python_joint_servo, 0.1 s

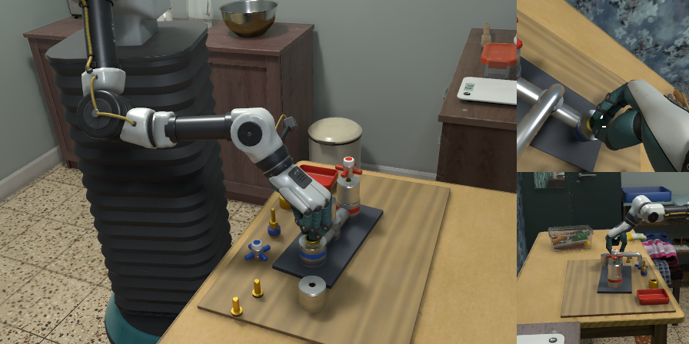R joints 1 31 92 14 -59 29, 453 -455 88, 0 0 -100, 92 -40 0, 4, tips 15 35 124, 24 56 125, 6 54 125, -10 40 64, -21 39 58. Torso joints 410. Base. Camera 512 -1253 682, -16 85 -50, 99 15 -7
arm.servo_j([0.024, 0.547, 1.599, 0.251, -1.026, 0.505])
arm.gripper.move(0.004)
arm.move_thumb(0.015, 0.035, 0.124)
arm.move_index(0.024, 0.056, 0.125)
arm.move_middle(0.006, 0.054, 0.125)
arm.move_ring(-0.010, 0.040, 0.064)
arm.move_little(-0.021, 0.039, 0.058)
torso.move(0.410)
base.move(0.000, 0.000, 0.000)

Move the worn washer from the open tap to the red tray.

arm.servo_j([0.021, 0.558, 1.618, 0.258, -1.042, 0.512])
arm.gripper.move(0.000)
arm.move_thumb(0.015, 0.039, 0.122)
arm.move_index(0.024, 0.054, 0.125)
arm.move_middle(0.007, 0.052, 0.124)
arm.move_ring(-0.010, 0.040, 0.061)
arm.move_little(-0.020, 0.039, 0.056)
